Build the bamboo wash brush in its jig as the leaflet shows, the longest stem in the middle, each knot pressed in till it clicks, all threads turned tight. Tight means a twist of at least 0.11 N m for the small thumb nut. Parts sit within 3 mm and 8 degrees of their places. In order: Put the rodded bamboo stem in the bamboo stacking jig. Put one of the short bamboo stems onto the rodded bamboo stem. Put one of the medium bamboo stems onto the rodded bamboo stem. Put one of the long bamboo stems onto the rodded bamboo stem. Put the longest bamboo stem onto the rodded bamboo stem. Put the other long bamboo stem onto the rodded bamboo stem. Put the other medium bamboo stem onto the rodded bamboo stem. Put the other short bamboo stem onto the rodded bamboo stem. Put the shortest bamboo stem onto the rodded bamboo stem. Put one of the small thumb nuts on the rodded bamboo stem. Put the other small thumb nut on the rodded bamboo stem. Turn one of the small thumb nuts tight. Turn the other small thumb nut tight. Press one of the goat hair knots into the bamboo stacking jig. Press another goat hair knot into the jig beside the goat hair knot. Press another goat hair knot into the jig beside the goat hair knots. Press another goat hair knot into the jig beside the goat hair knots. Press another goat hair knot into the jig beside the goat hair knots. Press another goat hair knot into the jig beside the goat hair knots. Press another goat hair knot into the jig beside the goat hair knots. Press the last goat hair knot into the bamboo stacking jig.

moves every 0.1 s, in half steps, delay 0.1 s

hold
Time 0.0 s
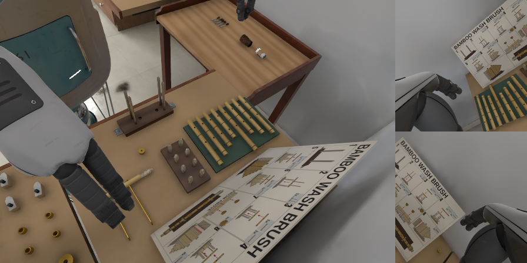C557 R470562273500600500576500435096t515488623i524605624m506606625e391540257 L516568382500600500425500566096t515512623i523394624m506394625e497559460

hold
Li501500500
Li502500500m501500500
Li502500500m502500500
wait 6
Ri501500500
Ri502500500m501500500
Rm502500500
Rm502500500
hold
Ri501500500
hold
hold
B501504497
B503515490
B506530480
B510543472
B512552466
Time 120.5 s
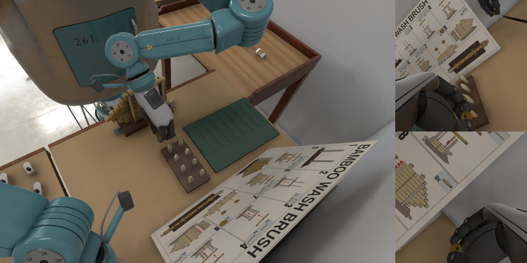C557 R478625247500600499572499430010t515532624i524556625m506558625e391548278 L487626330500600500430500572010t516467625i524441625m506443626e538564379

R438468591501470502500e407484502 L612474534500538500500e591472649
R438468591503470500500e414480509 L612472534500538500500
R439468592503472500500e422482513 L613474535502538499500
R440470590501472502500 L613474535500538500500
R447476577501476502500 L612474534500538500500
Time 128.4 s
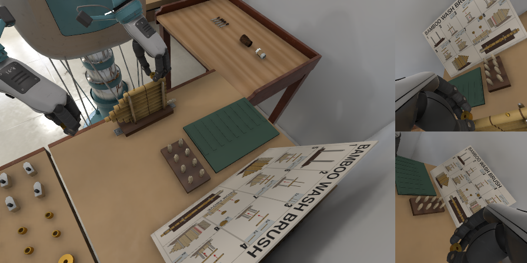C557 R440594309500600500592500461010t516532624i524556625m506557625e345550314 L475607361500600500412500547010t515467624i524441625m506443625e516555407

L498510501e500502500
L500510500
L500508500500506500500
L498506501500546500500
L498502501500588500500e558462554
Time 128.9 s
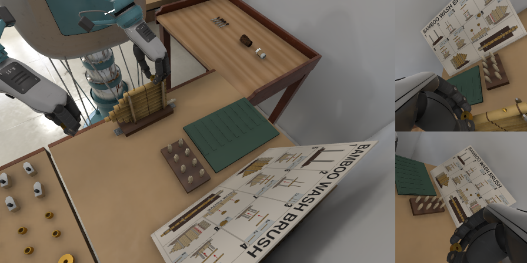C557 R440594309500600500592500461010t516532624i524556625m506558625e345551314 L474609361500600500415500552010t515467624i524441625m506443625e518555409

Rt500510497i499495499 L500502503500610500500
L500502503501614502500e565458586
L501502502501614502500
L502502503501612502500e538456571
L502502503501598502500
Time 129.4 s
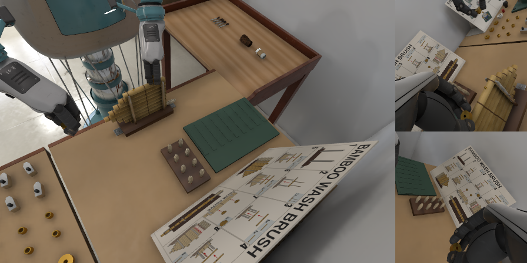C557 R440594309500600500592500461010t515532624i525557626m506558625e345550314 L474610361501600500497500600010t515467624i524441625m506443625e532543429

L501502502501584502500
L500502503501576502500
L501502502501568502500
L503502500501562502500
L503502500500558500500e492502483
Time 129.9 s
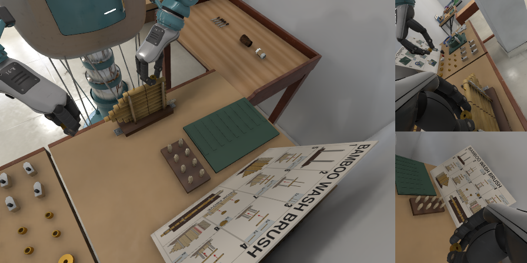C557 R440594309500600500592500461010t515532624i525557626m506558625e345550314 L475609361501600500565500576010t515467624i524441625m506443625e532532429

L500502500500560500500
L500502500503574500500
L500502500503588500500e481552462
L500502500501600502500
L500502500500608500500e453530428
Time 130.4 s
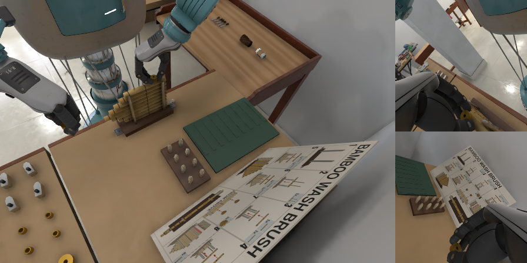C557 R440594309500600500592500461010t515532624i525557626m506558625e345550314 L475609361501600499598500518010t515467624i524441625m506443625e529543421

L500502500502614499500
L500502500502614499500e431508414
L497500500502614499500
L500500500500614497500
L500500500500614497500e428492441
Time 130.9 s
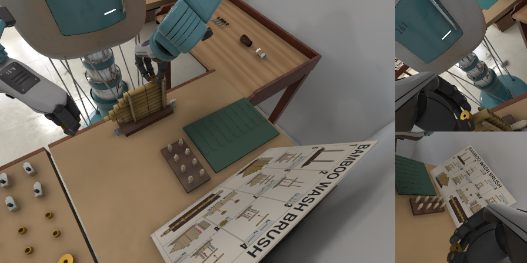C557 R440594309500600500592500461010t515532624i525557626m506558625e345551314 L474609361499600499566500425010t515467624i524441625m506443625e512546401

L500500500502612496500
L499500498502580496500
L499500498500536497500
hold
hold
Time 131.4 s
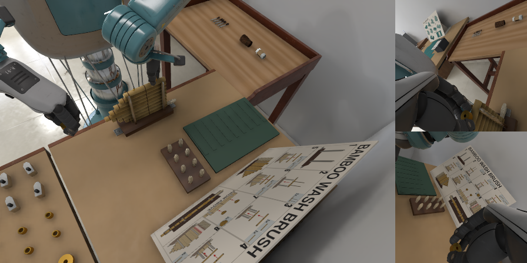C557 R440594309500600500592500461010t515532624i525557626m506558625e345550314 L474610361500600500504500400010t515467624i524441625m506443625e503544395

Lm500504498
Lt500496499i500502499m500502499
Lt500501500i500499500m500499500
Lt500501500
Lt500501500i500498500m500498500
Rt501510497m500496498 Lt500502500i500498500m500498500
Lt500502500i500498500m500498500
Ri498494497
L500500500500498500500m500497500
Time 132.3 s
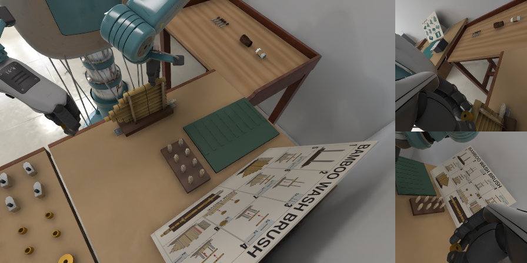C557 R440594309500600500592500461010t516533624i525557626m506558625e345550314 L474610360500600500504500400017t515470624i524438625m506440625e503544395

L501500502500466500500i500499500e513498508
L501500502498422501500t500499500
L503500500498396501500e557508540
L501500502500388503500
L500498500500386503500e571502562
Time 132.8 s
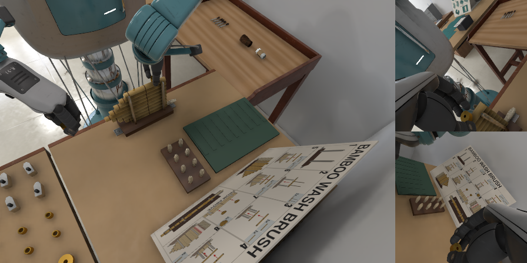C557 R440594309500600500592500461010t516532624i524557625m506558625e345551314 L475610361501600499558499418018t516470624i524437625m506437625e514545402

L500498500500386500500
L501498502500386500500
L500500503498386501500e561484582
L500500500497392502500
L500498500497400502500e533452558
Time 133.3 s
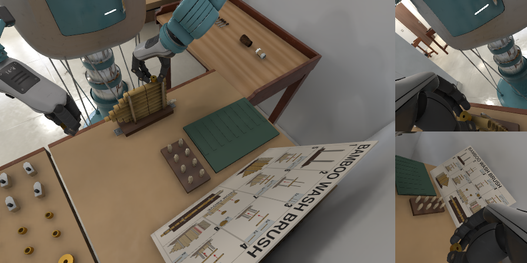C557 R440594309500600500592500461010t516532624i524557625m506558625e345551314 L475610361502600500600498509018t516470624i524437625m506437625e530542422

L498498501498412501500
L498498501498430501500e502430516
L498500501498446501500
L500500503500452503500e492456499
Re503504500 L498500504500452503500e503492508
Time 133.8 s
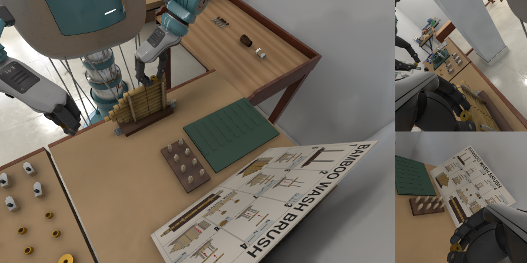C557 R440594309500600500592500461010t516532624i524557625m506558625e345551314 L475610361501600500572499570018t516470624i524437625m506437625e530526427

L497500502501444502500e517544522
L497500500500430500500e523590528
L500500497499420498500
L504498495497406500500
L502498496497394500500
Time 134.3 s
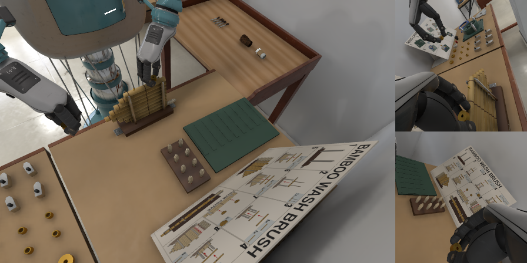C557 R440594309500600500592500461010t516532624i524557625m506558625e345551314 L474610361500600501518499598018t516470624i524437625m506437625e533542429

L499498498497388500500
L499500498499386498500t500498500i500501500m500502500e444532412
L499502498502386499500t500495500i500504500m500505500e430524407
L499502498500390497500m500505500e428522417
L498500501500424497500t500498500i500505500m500502500
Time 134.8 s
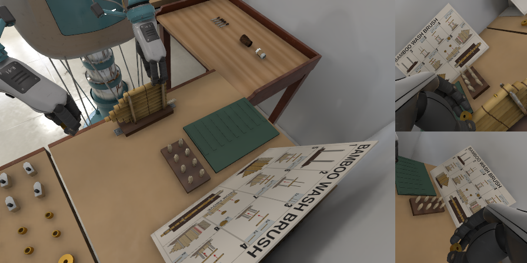C557 R440594309500600500592500461010t516532624i524557625m506558625e345551314 L474610361499600499425499566013t515467625i524439625m506439626e519552409

L498500501t500497499i499500500m500502499
Ri499495499 L500502503502530499500t501493498i499501499m500504498
L501502502502582499500t501492498e549462546
L501500502502608499500i500502499m500504498
L501500502502614499500t499492497i500504499m500504498e565456584
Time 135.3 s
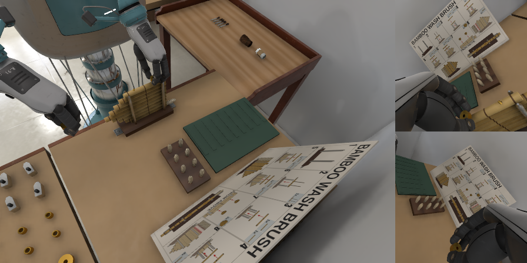C557 R440594309500600500592500461010t516533624i525557626m506558625e345551314 L474610361500600500444500583011t517466624i523440625m506440625e524547415

L501502502503614500500t499491497m500505498
L500502503501614502500e540454573
L501500502501602502500
L501500502501586502500
L500500500501578502500t498491497
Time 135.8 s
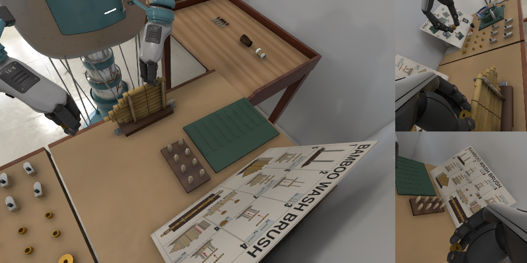C557 R440594309500600500592500461010t516533624i525557626m506558625e345551314 L474610361501600501528499596010t517465624i524440625m506440625e533535430

L502500499500568503500
L503500498498556501500
L503500498500550500500e499506496
L500500497500550500500t498492498
L500500500500556500500
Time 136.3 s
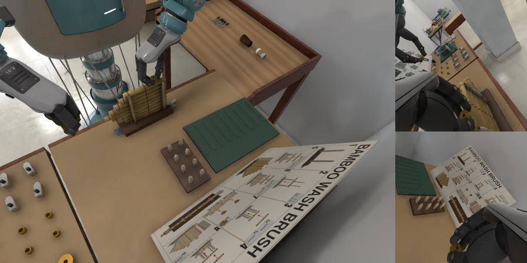C557 R440594309500600500592500461010t516533624i525557626m506558625e345551314 L475610361500600500578500563010t516465624i524440625m506440625e531531428

L498500501500572500500
L498500501500588500500
L499500498500602500500t499491497
L499500498500610500500e451526422
L499500498502612499500
